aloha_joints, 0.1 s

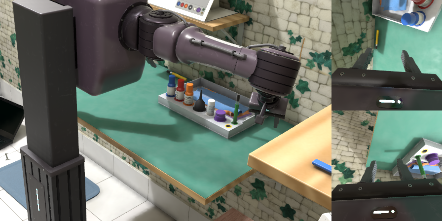R joints 89 84 -111 115 -39 -11 90, 483 -322 121, 46 21 -86, -42 91 0, 47. L joints 10 30 -41 125 68 -86 74, 498 196 177, 64 10 -76, -76 -6 -65, 69. Torso joints 793. Base. Camera -694 -990 852, 64 61 -48, 71 -71 5
[0.176, 0.515, -0.709, 2.184, 1.195, -1.494, 1.292, 0.62, 1.562, 1.461, -1.942, 2.009, -0.684, -0.188, 1.565, 0.43, 0.793, 0.000, 0.000, 0.000]

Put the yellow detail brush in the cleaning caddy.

[0.191, 0.534, -0.718, 2.192, 1.179, -1.513, 1.322, 0.62, 1.607, 1.484, -1.912, 2.037, -0.758, -0.172, 1.591, 0.43, 0.771, 0.000, 0.000, 0.000]
